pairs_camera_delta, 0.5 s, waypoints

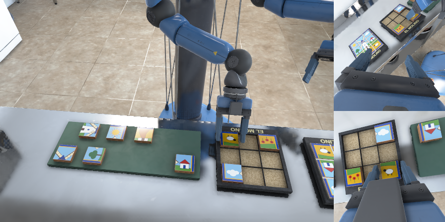R 192 79 750, -5 98 21, -99 -7 9, 62. L 474 -89 747, -41 91 5, -54 -29 79, 94. Base. Camera 642, -1 -69 -73

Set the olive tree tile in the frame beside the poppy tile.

R: position x=-10 y=-17 z=-20 grip=+10 | L: position x=+0 y=+0 z=+0 rotation rx=+0.0 ry=+0.1 rz=+0.0 | base forward=-1 left=+0 turn_left=+0.0
